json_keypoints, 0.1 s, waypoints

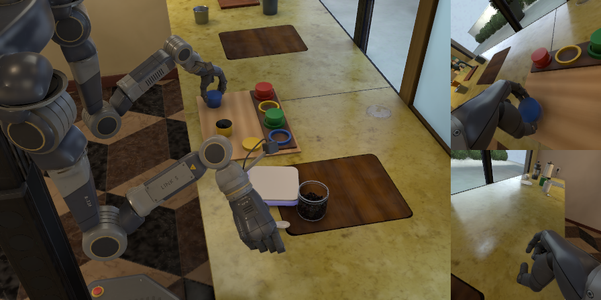R 501 -297 99, 41 5 -91, 9 -100 -1, 12, tips 17 28 106, 18 66 108, 6 43 75, -10 40 66, -21 39 59. L 443 386 48, 0 0 -100, -78 -62 0, 52, tips 15 -13 124, 24 -80 125, 6 -80 125, -10 -40 65, -21 -39 59. Base. Camera 332 -929 887, 8 77 -63, 99 -14 -5
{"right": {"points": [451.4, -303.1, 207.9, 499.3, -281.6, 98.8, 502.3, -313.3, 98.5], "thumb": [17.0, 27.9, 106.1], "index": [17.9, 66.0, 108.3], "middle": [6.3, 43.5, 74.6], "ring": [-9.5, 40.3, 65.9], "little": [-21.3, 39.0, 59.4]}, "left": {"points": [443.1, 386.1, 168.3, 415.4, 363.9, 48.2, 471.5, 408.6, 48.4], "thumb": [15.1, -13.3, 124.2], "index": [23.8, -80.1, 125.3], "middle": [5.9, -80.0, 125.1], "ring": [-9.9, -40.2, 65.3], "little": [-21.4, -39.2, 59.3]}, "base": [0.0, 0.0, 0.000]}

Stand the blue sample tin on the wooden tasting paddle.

{"right": {"points": [452.2, -303.3, 207.4, 500.1, -281.6, 98.4, 503.2, -313.4, 98.0], "thumb": [17.4, 27.7, 106.2], "index": [18.1, 65.4, 108.2], "middle": [6.4, 43.0, 74.9], "ring": [-9.6, 39.6, 65.4], "little": [-20.7, 39.0, 59.0]}, "left": {"points": [443.7, 385.6, 171.7, 422.2, 368.2, 51.6, 465.3, 403.0, 51.7], "thumb": [18.3, -52.5, 113.0], "index": [22.0, -58.9, 121.2], "middle": [5.8, -60.8, 119.8], "ring": [-9.9, -40.2, 61.0], "little": [-20.4, -39.2, 56.3]}, "base": [-0.6, 0.1, -0.001]}
